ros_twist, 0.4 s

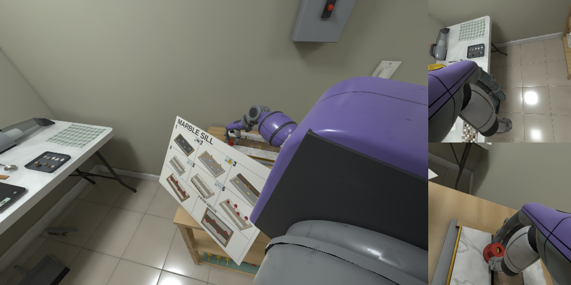R 439 -566 46, 0 0 -100, 100 7 0, 18, tips 15 31 124, 23 65 125, 6 63 125, -10 40 65. L 559 292 503, -37 21 -91, -79 44 42, 30, tips 15 -24 125, 23 -69 125, 6 -69 125, -10 -40 66. Base. Head -49 41. Camera 122 -63 549, 50 -56 -66, -75 -66 0

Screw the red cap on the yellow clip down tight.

right_twist: {linear: {x: 0.000, y: 0.002, z: -0.001}, angular: {x: 0.01, y: 0.01, z: -0.21}}
right_gripper: {position: 0.001}
right_thumb: {thumb_x: 0.002, thumb_y: 0.024, thumb_z: -0.011}
right_index: {index_x: -0.001, index_y: -0.014, index_z: -0.005}
right_middle: {middle_x: -0.002, middle_y: -0.013, middle_z: -0.006}
right_ring: {ring_x: 0.000, ring_y: 0.000, ring_z: -0.007}
left_twist: {linear: {x: 0.000, y: 0.000, z: 0.000}, angular: {x: 0.00, y: 0.00, z: 0.00}}
left_gripper: {position: 0.030}
left_thumb: {thumb_x: 0.000, thumb_y: 0.000, thumb_z: 0.000}
left_index: {index_x: 0.000, index_y: 0.000, index_z: 0.000}
left_middle: {middle_x: 0.000, middle_y: 0.000, middle_z: 0.000}
left_ring: {ring_x: 0.000, ring_y: 0.000, ring_z: 0.000}
cmd_vel: {linear: {x: 0.000, y: 0.000}, angular: {z: 0.000}}
head: {pan: 0.00, tilt: 0.00}
